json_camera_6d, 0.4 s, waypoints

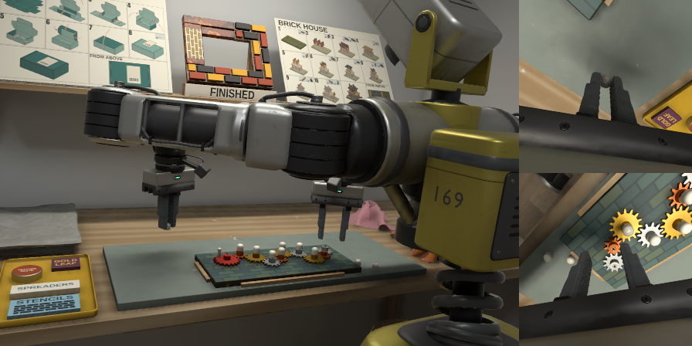R 165 140 1019, -9 98 18, -99 -10 4, 38. L -206 110 994, -9 98 19, -62 9 -78, 14. Base. Camera 404, 9 -98 -18
{"right": {"position": [0.165, 0.140, 1.019], "rotation": [-0.059, 0.176, -0.983, -0.994, -0.097, 0.043], "gripper": 0.038}, "left": {"position": [-0.206, 0.110, 0.994], "rotation": [0.779, 0.187, -0.598, -0.620, 0.093, -0.779], "gripper": 0.014}, "base": [0.000, 0.000, 0.000]}

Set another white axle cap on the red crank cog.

{"right": {"position": [0.202, 0.141, 1.033], "rotation": [-0.488, 0.119, -0.865, -0.869, -0.160, 0.468], "gripper": 0.038}, "left": {"position": [-0.112, 0.124, 0.968], "rotation": [0.845, 0.170, -0.508, -0.528, 0.109, -0.842], "gripper": 0.000}, "base": [0.000, 0.000, 0.000]}
